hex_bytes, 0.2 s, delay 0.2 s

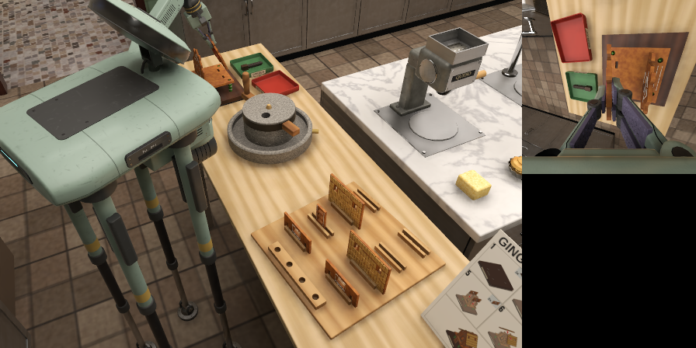R -236 808 1617, 29 95 13, -86 32 -40, 6. Base. Camera 1045, -3 69 72, 100 5 0

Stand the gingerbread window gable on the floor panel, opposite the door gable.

7F782A879800800800FFF800800800
